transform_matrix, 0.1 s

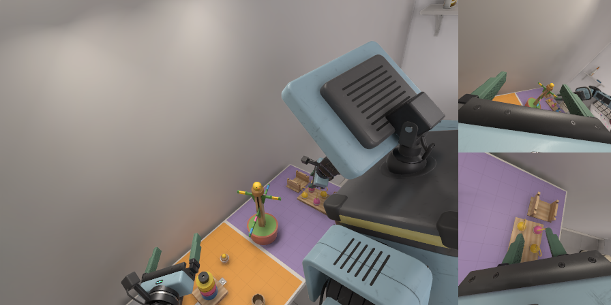R 452 -222 125, 52 -20 -83, 38 -82 43, 44. L 427 419 397, 70 -71 -7, -65 -68 34, 110. Base. Camera -16 535 951, 65 -49 -58, -68 -72 -16
right matrix: 0.765 0.377 0.522 0.452 0.538 -0.820 -0.196 -0.222 0.354 0.431 -0.830 0.125; gripper: 0.044
left matrix: 0.284 -0.654 0.701 0.427 0.193 -0.677 -0.710 0.419 0.939 0.337 -0.066 0.397; gripper: 0.110
base: 0.000 0.000 0.000

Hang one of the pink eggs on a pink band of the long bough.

right matrix: 0.777 0.379 0.503 0.456 0.552 -0.793 -0.256 -0.247 0.302 0.477 -0.826 0.103
left matrix: 0.284 -0.654 0.701 0.428 0.192 -0.677 -0.710 0.420 0.939 0.337 -0.067 0.397
